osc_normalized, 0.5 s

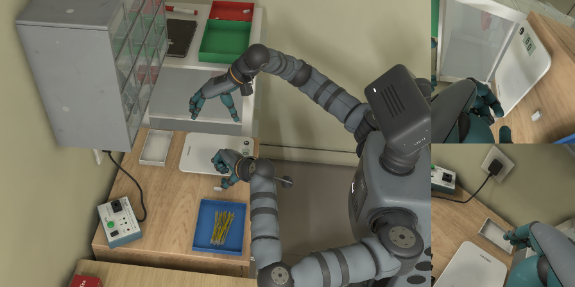R 499 -177 201, 0 0 -100, 100 0 0, 96, tips 15 -12 123, 21 106 124, 4 106 125, -13 107 122, -28 104 102. L 469 -63 76, 54 1 -84, -15 98 -9, 6, tips 18 -32 107, 18 -62 108, 6 -43 75, -10 -40 66, -21 -39 60. Camera 384 736 1023, 9 -70 -71, -99 -12 0

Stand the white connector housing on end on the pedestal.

[0.000, 0.000, 0.000, 0.000, 0.000, 0.000, -1.00, 0.000, 0.000, 0.000, 0.000, 0.000, 0.000, 0.000, 0.000, 0.000, 0.000, 0.000, 0.000, 0.000, 0.000, 0.000, 0.024, -0.097, -0.335, 0.066, -0.090, -0.227, 0.88, 0.000, 0.000, 0.000, 0.000, 0.000, 0.000, 0.000, 0.000, 0.000, 0.000, 0.000, 0.000, 0.000, 0.000, 0.000]
